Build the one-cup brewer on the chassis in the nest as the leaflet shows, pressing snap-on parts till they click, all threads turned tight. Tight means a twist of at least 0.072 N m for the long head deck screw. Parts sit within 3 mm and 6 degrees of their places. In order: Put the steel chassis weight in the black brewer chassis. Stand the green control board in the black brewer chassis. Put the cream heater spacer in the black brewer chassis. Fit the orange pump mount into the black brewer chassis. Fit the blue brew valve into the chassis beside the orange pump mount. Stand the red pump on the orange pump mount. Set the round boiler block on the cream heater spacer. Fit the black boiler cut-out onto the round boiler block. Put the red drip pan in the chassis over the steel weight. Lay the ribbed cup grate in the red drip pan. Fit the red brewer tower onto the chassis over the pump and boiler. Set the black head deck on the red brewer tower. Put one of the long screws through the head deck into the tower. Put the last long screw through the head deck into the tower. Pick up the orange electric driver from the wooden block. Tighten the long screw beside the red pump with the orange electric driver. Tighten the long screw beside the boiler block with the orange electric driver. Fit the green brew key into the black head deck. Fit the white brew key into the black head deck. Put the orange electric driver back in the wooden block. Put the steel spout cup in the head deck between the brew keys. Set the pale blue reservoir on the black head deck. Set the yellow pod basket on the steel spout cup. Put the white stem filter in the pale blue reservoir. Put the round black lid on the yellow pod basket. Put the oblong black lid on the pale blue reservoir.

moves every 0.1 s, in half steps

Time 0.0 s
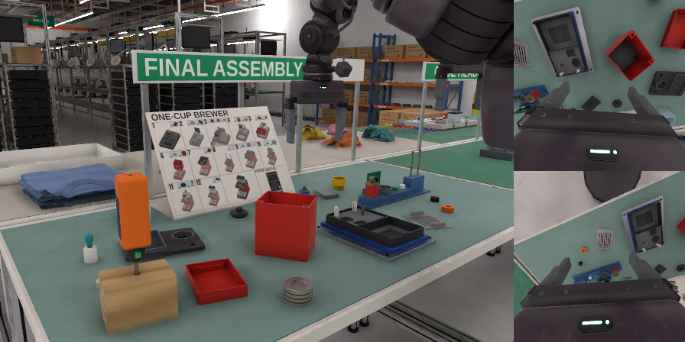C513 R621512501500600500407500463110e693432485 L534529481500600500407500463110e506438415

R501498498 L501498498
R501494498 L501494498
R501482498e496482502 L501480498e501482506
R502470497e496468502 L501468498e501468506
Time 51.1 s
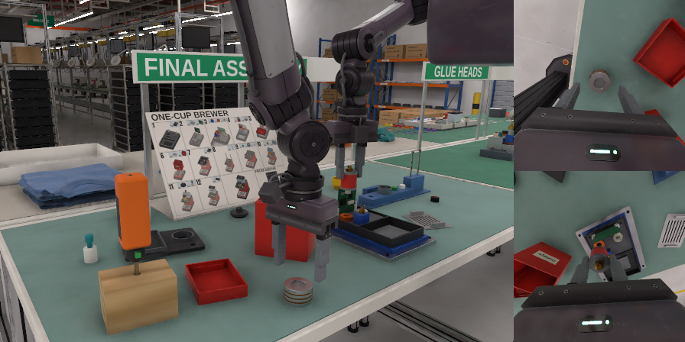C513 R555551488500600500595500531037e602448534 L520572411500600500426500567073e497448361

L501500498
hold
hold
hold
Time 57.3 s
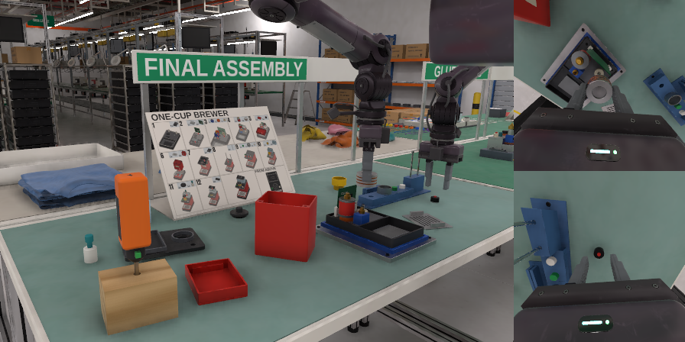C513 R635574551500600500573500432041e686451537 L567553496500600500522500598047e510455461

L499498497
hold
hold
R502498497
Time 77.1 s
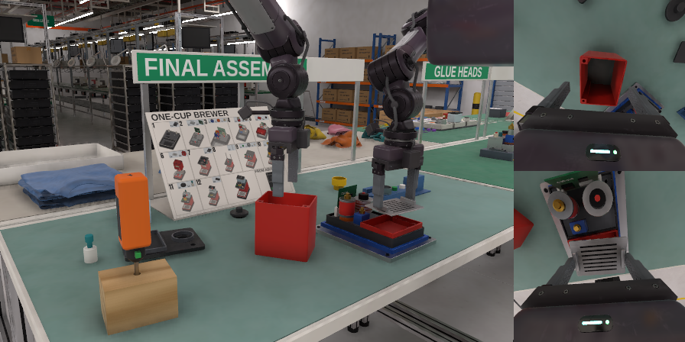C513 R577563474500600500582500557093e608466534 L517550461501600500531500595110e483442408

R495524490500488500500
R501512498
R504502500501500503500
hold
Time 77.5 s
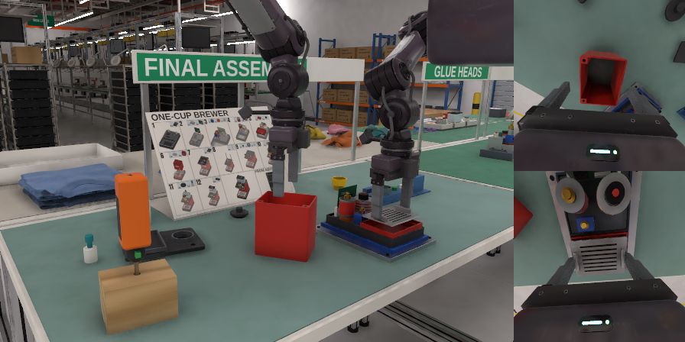C513 R576567472500600500579500561093e607468532 L517550461501600500531500595110e483442408

R503498499500500500500
hold
hold
hold
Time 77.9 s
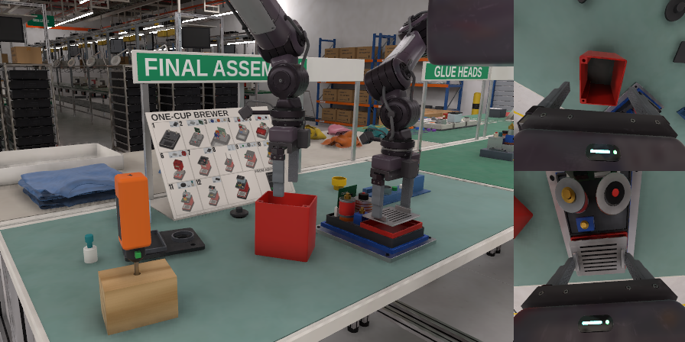C513 R576567472500600500579500561093e607468532 L517550461501600500531500595110e483442408

hold
R504498500 L504498500
R506498501 L506500501
hold
hold
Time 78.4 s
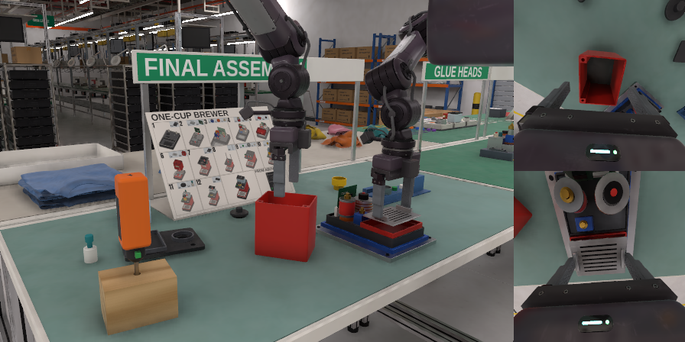C513 R577567473500600500579500561093e607467533 L517550462500600500531500595110e483442409

hold
R503510499497500493500 L502516501
R504520500496498488500 L503534502501500503500
R504518500498498492500 L502540501
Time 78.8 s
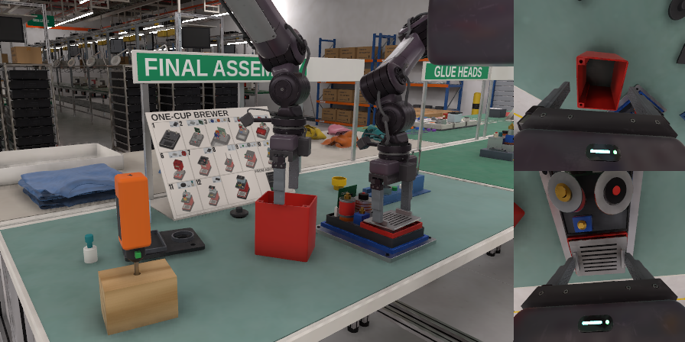C513 R577569473506600498578497562093e607469532 L517556462500600500531500595110e483444411

R502510501499500497500 L502536501
R497504501 L503528499
R492502502 L504518498e502520501
R493502500503500507500 L503508499
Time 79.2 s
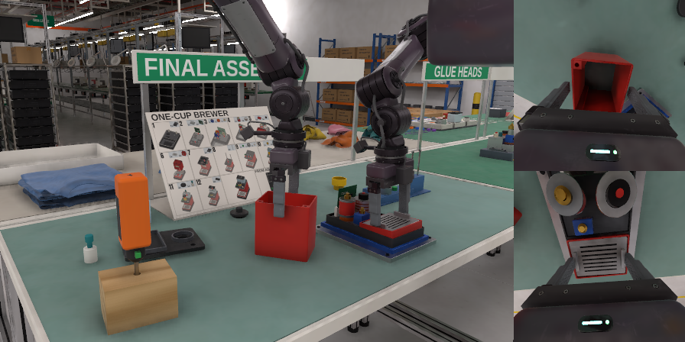C513 R576571473506600498579496562093e606470531 L517561462499600500531500595110e484448412

R497504498503500514500
hold
R498500499501498506500
hold
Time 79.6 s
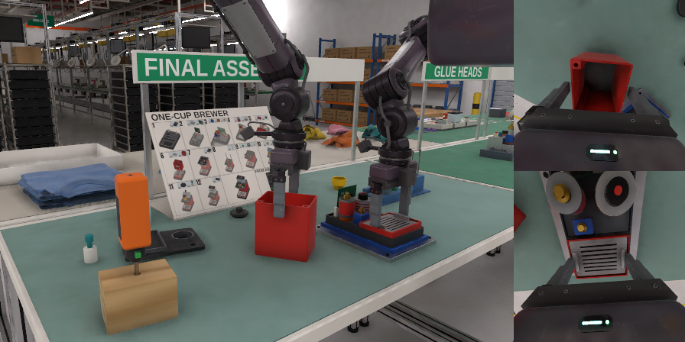C513 R576572473501600500579499561093e607470531 L517561462499600500531500595110e484449412

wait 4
L501500498
hold
hold
L501498498
hold
R500500500
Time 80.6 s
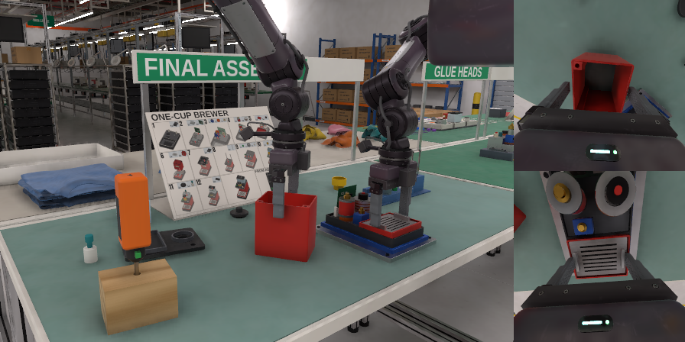C513 R576572473501600500579499561093e607470531 L517561462499600500531500595110e484449412

R503504499
R506506499
hold
R504502500500500500500
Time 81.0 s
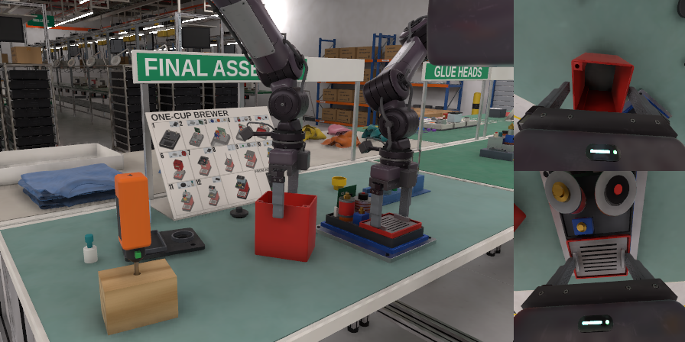C513 R576572473500600500579500562093e608470532 L517561462499600500531500595110e484449412

hold
hold
hold
R503500499500500500512 L502498501500500500476
hold
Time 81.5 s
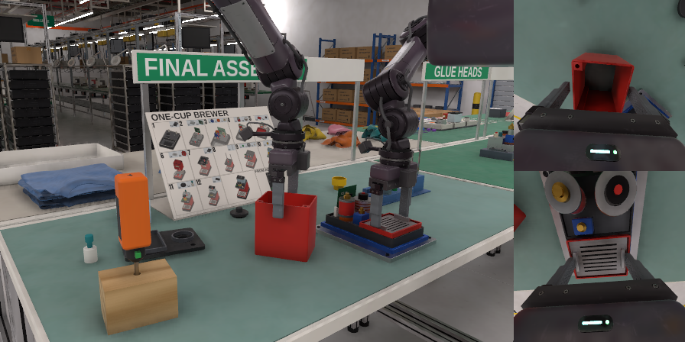C513 R576572473500600499579500562093e608470532 L517561462500600500531500595110e484449412

hold
hold
hold
hold
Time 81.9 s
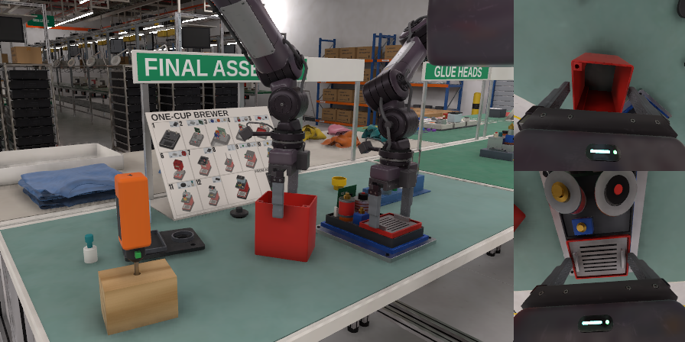C513 R576572473500600500579500562105e608470532 L517561462500600500531500595108e484449412

hold
hold
hold
hold
R503496499 L503496499500502500494
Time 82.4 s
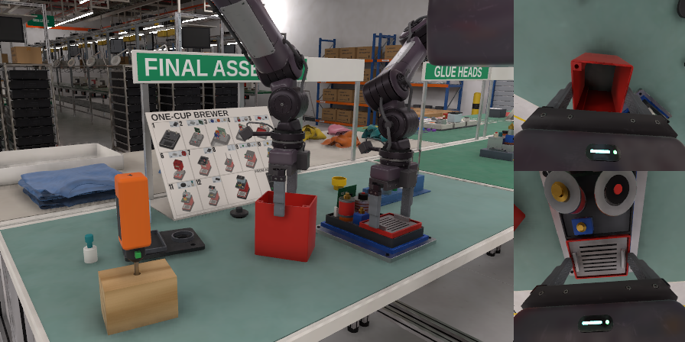C513 R576572473500600500579500562105e608470532 L517561462500600500531500595091e484449412

R503476499 L507478500500504500500
R505458503502502501460 L511458505500510500500
R516458527502508501460 L528442515500534500500
R528468553500518500460 L547434527500558500500
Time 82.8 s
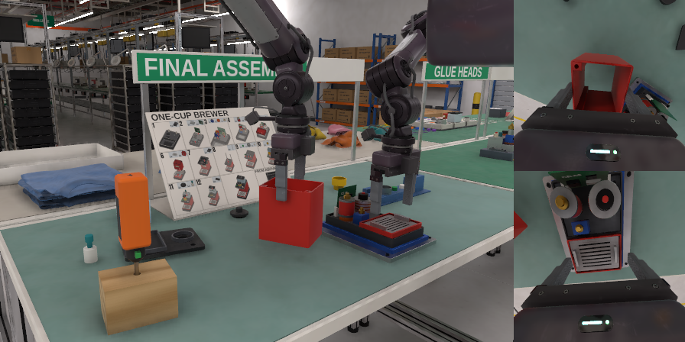C513 R578564477500600500581500558100e610467535 L521552464500600500548500587090e484445412

R541470582500526500500 L554432534499568502500e509464557
R549466599500532500460 L554436534499570502500e514458561
R550468605500536500460 L554436534500570500500
R550472605500538500470 L555436530498568499500
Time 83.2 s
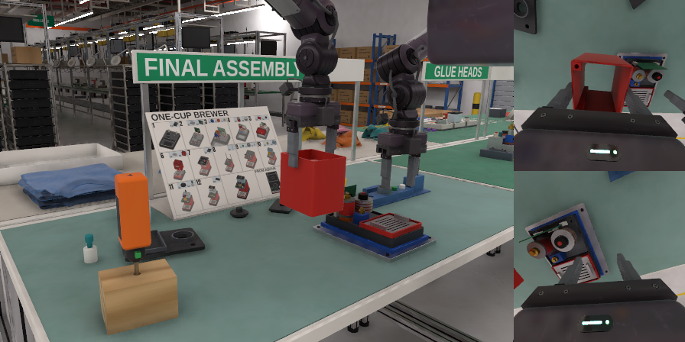C513 R588558499500600500593500536065e631458546 L532538472499600500587501550090e486436424

R550476605500538500500 L553440528500568500500
R550478605500536500500e611460508 L552450530500568500500
R550478605501536498500 L552468530500568500500
R551478607501538498500 L549484531500568500500
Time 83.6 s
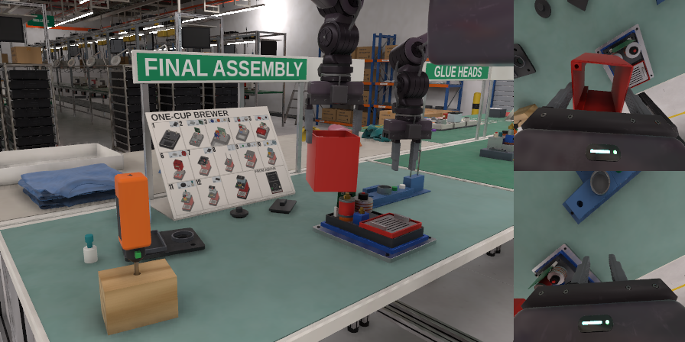C513 R597553519500600500599500511035e656449548 L542529478499600500600501506090e491429436

R551478607500538500500 L549494531500568500500e535486557
R549478606500536500500 L552498530500568500500e538486557
R548478603500536500500 L550504529500568500500e539494555
R548478603501536498500 L550508529501568498500e541496552
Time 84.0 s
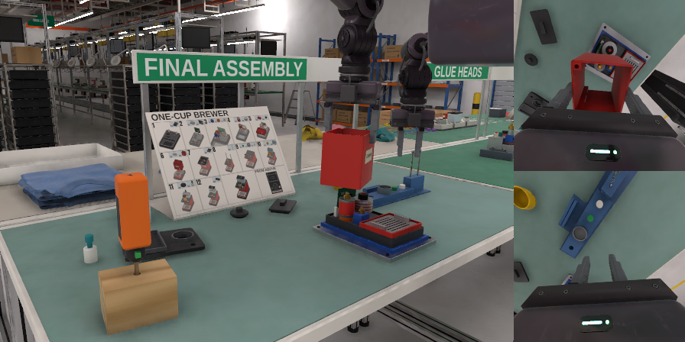C513 R609549544500600499598500482035e674445544 L554529486499600500589501454090e500427449

R547476605501536498500 L547510527501566498500
R548478603501538498500 L541512525500560500500
R548480603502538501500 L525516513500538500500
R545484594502534501500 L508516503
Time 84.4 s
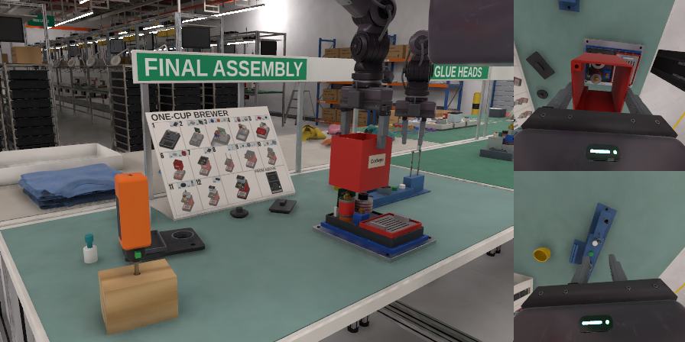C513 R621544571499600500588500452035e681444541 L563533491499600500562500421090e508427458

R527498555501520498500 L499510497
R507510516
hold
hold
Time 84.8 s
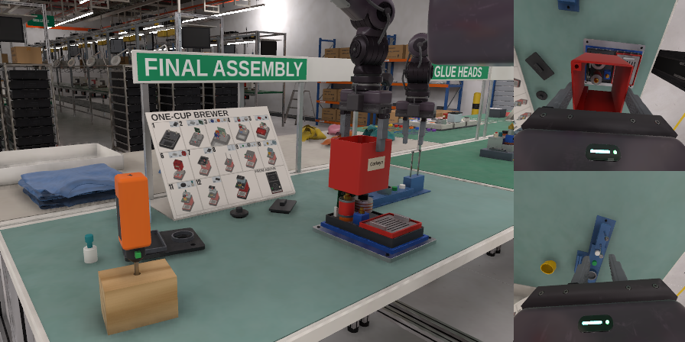C513 R623545576500600500585500447035e680444541 L562534491500600500562500422090e507428458

R500500496
hold
hold
hold
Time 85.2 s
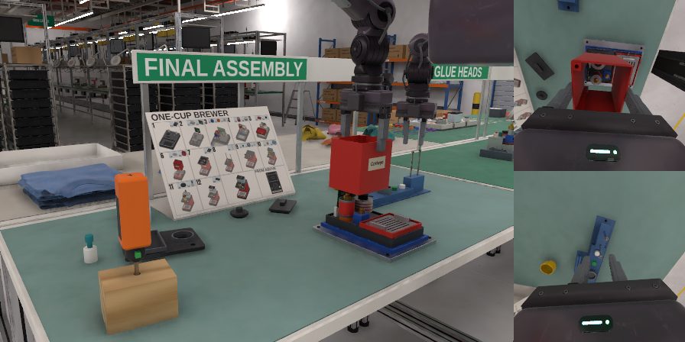C513 R623546576500600500585500447035e680444541 L563534491500600500562500422090e508428458

R498496496 L499498494
R496496495 L497498493
R496496495
hold
